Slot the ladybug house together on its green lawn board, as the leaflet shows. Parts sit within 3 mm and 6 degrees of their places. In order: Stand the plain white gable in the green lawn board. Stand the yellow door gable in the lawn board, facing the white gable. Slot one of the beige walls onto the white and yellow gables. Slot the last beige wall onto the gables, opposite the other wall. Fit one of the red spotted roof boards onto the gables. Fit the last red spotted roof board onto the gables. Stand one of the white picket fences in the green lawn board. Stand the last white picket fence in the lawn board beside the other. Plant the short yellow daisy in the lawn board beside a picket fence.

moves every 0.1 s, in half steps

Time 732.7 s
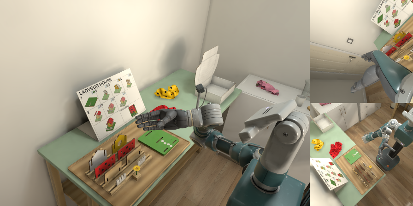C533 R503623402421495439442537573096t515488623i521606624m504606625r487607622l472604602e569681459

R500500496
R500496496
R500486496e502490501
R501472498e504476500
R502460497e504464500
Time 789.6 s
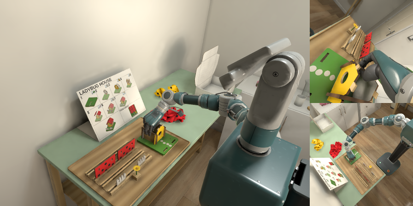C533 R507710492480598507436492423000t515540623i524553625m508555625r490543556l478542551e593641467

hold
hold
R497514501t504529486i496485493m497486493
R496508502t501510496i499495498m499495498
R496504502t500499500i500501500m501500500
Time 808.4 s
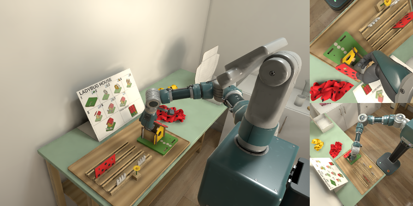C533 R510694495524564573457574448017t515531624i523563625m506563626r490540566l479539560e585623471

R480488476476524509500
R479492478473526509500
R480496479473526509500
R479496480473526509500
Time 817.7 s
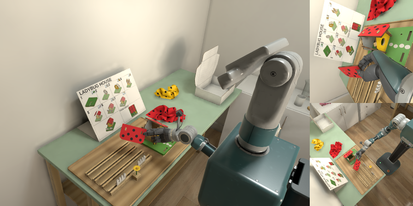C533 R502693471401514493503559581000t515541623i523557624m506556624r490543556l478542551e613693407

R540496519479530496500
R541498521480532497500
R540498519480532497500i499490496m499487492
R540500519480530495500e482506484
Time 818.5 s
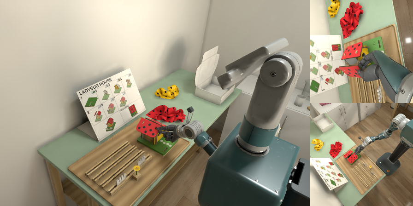C533 R519696483407522529534577554000t516541623i523557624m506556624r490543556l478542551e608696399

R515506509
hold
hold
hold
R499504502506500501500
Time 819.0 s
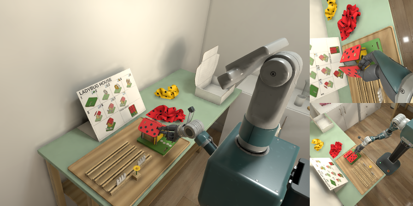C533 R520696484407523530536578552000t516541623i523557624m506556624r490543556l478542551e607696399

R498510503508502502500
R499510502506502501500
hold
hold
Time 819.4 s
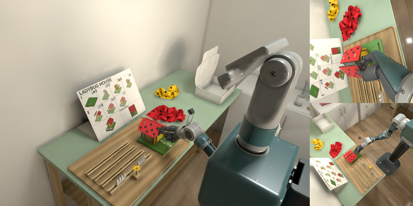C533 R520698485407521532536576555000t516541623i523557624m506556624r490543556l478542551e607696397

hold
R501498498
R500498500498502499500
R500500500494508491500
R498500499491514485500
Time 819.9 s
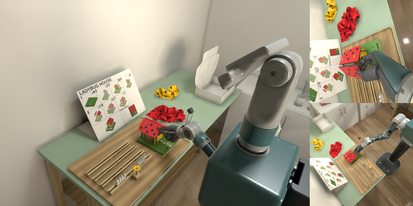C533 R520698485410525535541576551000t516541623i523557624m506556624r490543556l478542551e605696398

R498500499491514485500e471502520
R499502502491512488500e486498527
R501502503494506491500
hold
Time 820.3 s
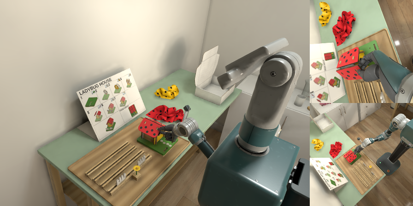C533 R520699486414534539550575544000t515542622i523557624m506556624r490543556l478542551e601697402

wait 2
Rt501512496i499495499m499492497
Rt499500500i500499500m500499500
Rt500499500i500501500m500501500
Rt500499499i500501499m500501499
R499500497t500498499i500502499m500502499
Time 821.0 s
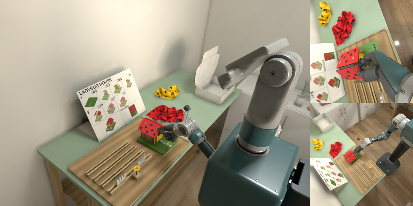C533 R520699486414534539550575544004t515540623i524559625m506558625r490543556l478542551e601697402

Rt500499500
Rt500499500
hold
Rt500496501i500500501m500501501r500499502l500499501
Rt500495501r500498506l501498505
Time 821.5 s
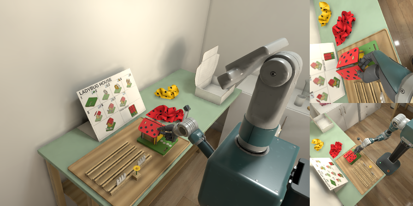C533 R520699486414534539550575544009t515537623i524561625m506560624r490542557l478541551e601697402

Rt500495502i500501501m500502501r500499505l501499504
Rr500499503l501499503
Rt500498501r500498503l501498503
R507496493501500498500r500498504
R519492484502500497500t500499500r500499503
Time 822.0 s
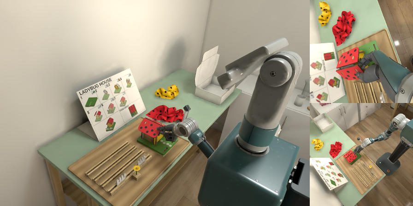C533 R520699486415535539550574544014t515532624i524562625m506562625r490539563l479538557e601697402

R524484480505498491500r500500502l500500501
R519478481508494484500r500501501l500501501
R507474488509492477500r500501501
R494470494513490471500r500501501l500501501
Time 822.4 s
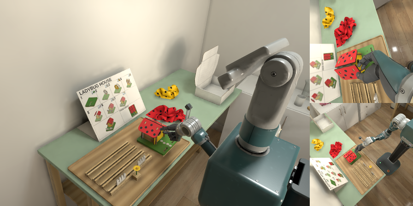C533 R524695483417542538556567549015t515532624i524562625m506562625r490540565l479538558e604696403

R485470498515490467500e490488555
R478472501515488464500l500500501
R475476503515488464500
R470480503515488464500
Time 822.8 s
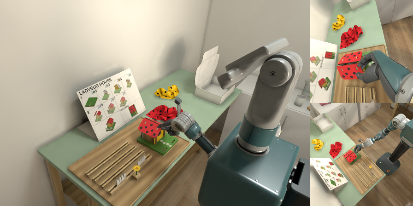C533 R520690483427558536566545561015t515532624i524562625m506562625r490540566l478539559e601693415

R468484502515488467500
R468488502515488467500
R469492505515490464500
R468496506515490464500
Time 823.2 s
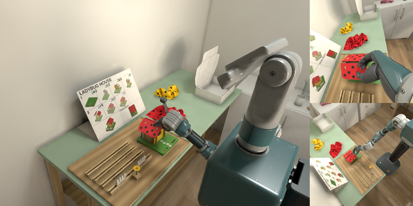C533 R514689484440571538569520570015t515532624i524562625m506562625r490540566l478539560e593690424

R466498505515488464500e472480542
R467500504515488467500
R471502506515488467500
R471508506514488466500
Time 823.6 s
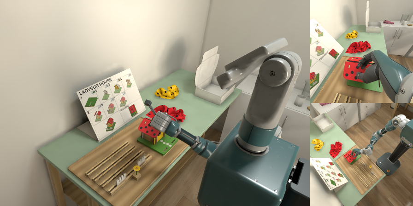C533 R508689486456579542564495576015t515532624i524562625m506562625r490540566l478539560e587686431

R473514507514488466500
R476520509513490471500
R483516508511492478500
R493508503
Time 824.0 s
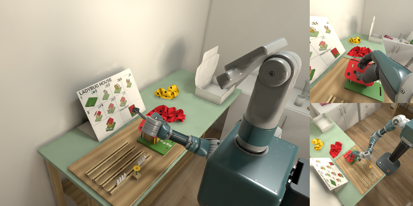C533 R504693489470583547555475579015t515532624i524562625m506562625r490540566l478539560e583684434

hold
hold
hold
R503508499500500500500
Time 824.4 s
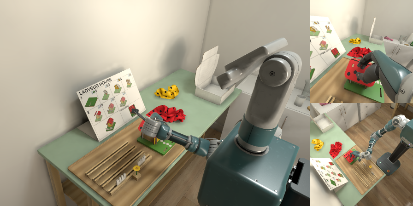C533 R504694489471583547555474580015t515532624i524562625m506562625r490540566l478539560e583684435

R506518501
R508520502500498500500
R507516504e513498506
R507514504
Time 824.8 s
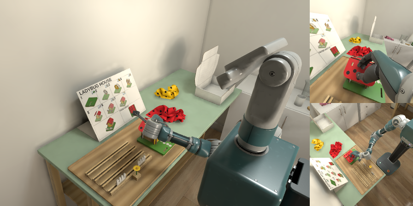C533 R505697490470583547554474580015t515532624i524562625m506562625r490540566l478539560e585684434

R505514503
R505518503
R506522506m500503502
R506526506
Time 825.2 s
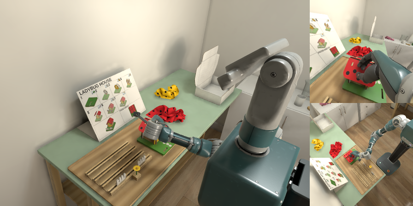C533 R505698491470583548554474580013t515532624i524562625m506558622r490540566l478539560e586684435

R506530506m500506504
R507532504m500508505
R505528503m499510507
Rm499513508
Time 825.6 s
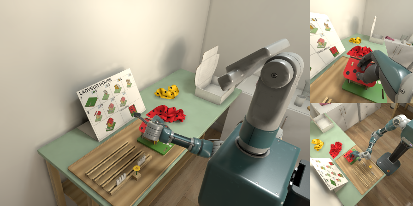C533 R506699491470582548554473580012t515532624i524562625m506555621r490540566l478539560e587684434

Rm499514508
R503524502m499516508
R503510499m499517508
R500494493494496499500m499518508
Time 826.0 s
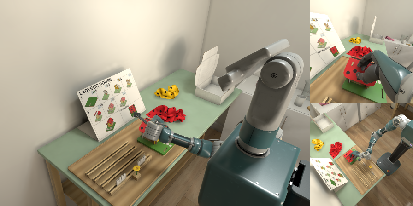C533 R506699491470583547554473580013t515532624i524562625m506557624r490540566l478539560e586684434

R500484488495488501500m499518507
R502476485495480504500t500499500i500501500m500517504
R505480477494472506500m500512502e547488512
R505486473492466505500m501503499e557486514
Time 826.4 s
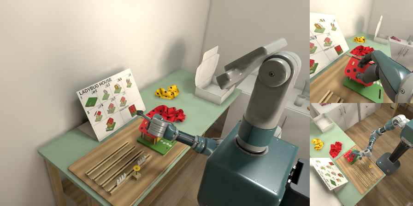C533 R506695488463584539543478588023t515531624i524562625m505575630r490540566l478539560e592683436

R503494469492464505500m501491496e561486511
R503502469494464506500m501488496e563484508
R502506471494462506500m500490497
R502508471491462506500t500499500i500501500m500496499
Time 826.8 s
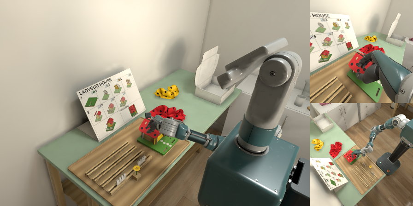C533 R506696481452584523519484597018t515531624i524563625m506565626r490540566l478539560e605680438

R502510471491462506500
R502512473492464505500
R501512475492464505500
R499512474491462506500e550458521
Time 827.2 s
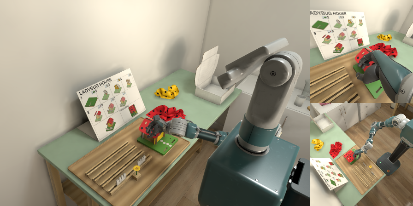C533 R506698475445583504493491599019t515530624i524563625m506564626r490540566l478539560e616675440

R499512474491462506500e546454524
R499516474492464505500t500499500i500501500m500501499e539454524
R498516476492464505500
R497516475492462505500m500501500
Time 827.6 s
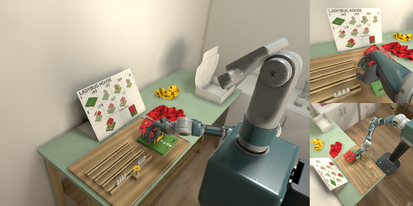C533 R505702469443580483466496594020t515529624i524564625m506564625r490540566l478539560e624665445

R497516475491462506500
R497516475491462506500
R497516475492462505500
R494518475494464506500
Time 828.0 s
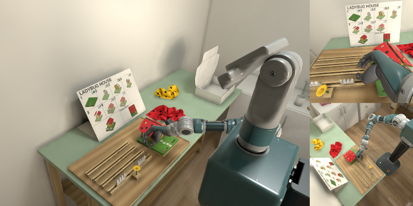C533 R505705463447577463442499581021t515529624i524564625m506565625r490540566l478539560e626655451

R493518477494466506500
R493518477492468505500
R492518479492470505500
R490522475493472503500
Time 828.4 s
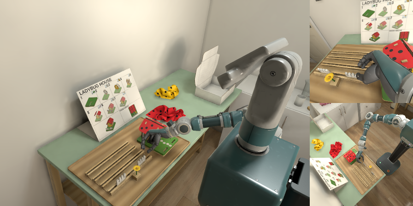C533 R503709459455572448424501566021t515529624i524564625m506565625r490540566l478539560e621648458

R492516479495480504500e482510503
R496506484
hold
hold
